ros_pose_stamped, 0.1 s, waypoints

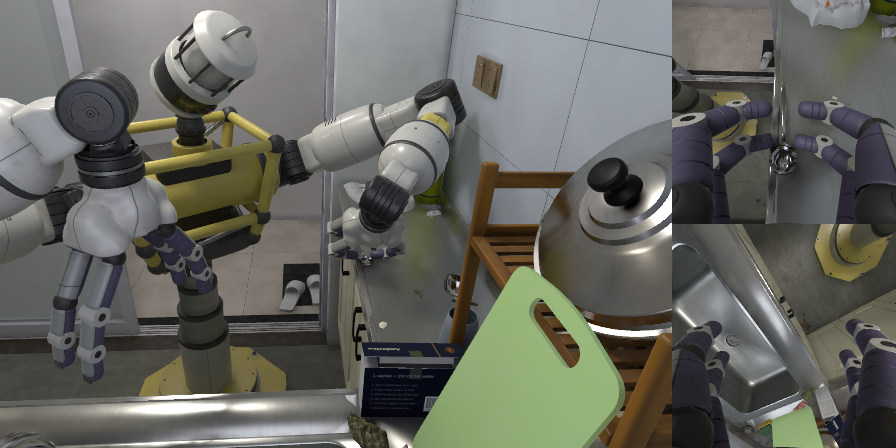R 614 -308 192, 0 0 -100, -45 90 0, 202, tips 29 -117 235, 29 116 235, -29 116 235, -29 -116 235. L 437 326 25, -57 37 -73, 54 84 0, 36, tips 29 32 211, 29 -30 210, -29 -30 210, -29 30 210. Camera 1271 -437 678, -69 55 -46, 61 79 3
right_pose: {position: {x: 0.6139, y: -0.3077, z: 0.1921}, orientation: {x: 0.229, y: -0.973, z: 0.000, w: 0.000}}
right_gripper: {position: 0.2017}
right_thumb: {thumb_x: 0.0295, thumb_y: -0.1166, thumb_z: 0.2346}
right_index: {index_x: 0.0295, index_y: 0.1164, index_z: 0.2347}
right_middle: {middle_x: -0.0295, middle_y: 0.1164, middle_z: 0.2347}
right_ring: {ring_x: -0.0295, ring_y: -0.1164, ring_z: 0.2347}
left_pose: {position: {x: 0.4370, y: 0.3259, z: 0.0252}, orientation: {x: -0.260, y: -0.893, z: -0.104, w: 0.351}}
left_gripper: {position: 0.0362}
left_thumb: {thumb_x: 0.0295, thumb_y: 0.0316, thumb_z: 0.2105}
left_index: {index_x: 0.0295, index_y: -0.0301, index_z: 0.2104}
left_middle: {middle_x: -0.0295, middle_y: -0.0300, middle_z: 0.2102}
left_ring: {ring_x: -0.0295, ring_y: 0.0300, ring_z: 0.2102}

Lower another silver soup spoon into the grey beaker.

right_pose: {position: {x: 0.6136, y: -0.3082, z: 0.1919}, orientation: {x: 0.229, y: -0.973, z: 0.000, w: 0.000}}
right_index: {index_x: 0.0295, index_y: 0.1163, index_z: 0.2347}
right_middle: {middle_x: -0.0295, middle_y: 0.1163, middle_z: 0.2347}
right_ring: {ring_x: -0.0295, ring_y: -0.1163, ring_z: 0.2347}
left_pose: {position: {x: 0.4375, y: 0.3261, z: 0.0260}, orientation: {x: -0.260, y: -0.894, z: -0.104, w: 0.350}}
left_gripper: {position: 0.0359}
left_thumb: {thumb_x: 0.0295, thumb_y: 0.0314, thumb_z: 0.2097}
left_index: {index_x: 0.0295, index_y: -0.0307, index_z: 0.2106}
left_middle: {middle_x: -0.0295, middle_y: -0.0305, middle_z: 0.2104}
left_ring: {ring_x: -0.0295, ring_y: 0.0311, ring_z: 0.2103}
